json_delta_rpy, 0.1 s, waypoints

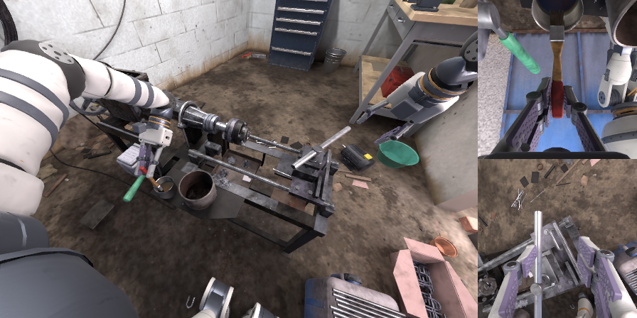R 606 -161 307, 32 11 -94, -45 -86 -25, 60. L 272 423 173, -80 -10 -58, 13 -99 0, 17. Camera 139 32 599, 56 26 -78, 43 -90 0

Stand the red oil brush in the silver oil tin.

{"right": {"position": {"x": -0.2, "y": -0.6, "z": -0.1}, "rotation": {"roll": 0.3, "pitch": 0.0, "yaw": -0.1}}, "left": {"position": {"x": -0.7, "y": -0.8, "z": -15.8}, "rotation": {"roll": 0.1, "pitch": -0.6, "yaw": 0.0}, "grip": 0.00}}
